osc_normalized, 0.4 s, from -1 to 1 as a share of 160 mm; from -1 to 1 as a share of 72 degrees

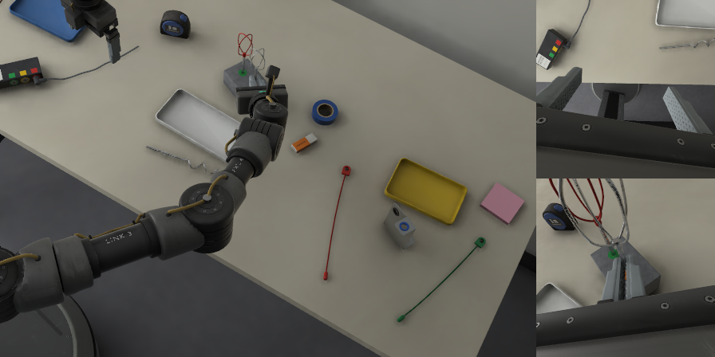R 815 -183 937, 57 66 -49, 76 -65 1, 5. L 537 22 1148, 0 0 -100, 0 -100 0, 110. Camera -27 -823 2407, 40 27 -88, 67 -74 8

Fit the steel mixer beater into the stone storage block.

[-0.001, 0.003, -0.015, 0.000, 0.000, 0.000, 1.00, 0.000, 0.000, 0.000, 0.000, 0.000, 0.000, -1.00]
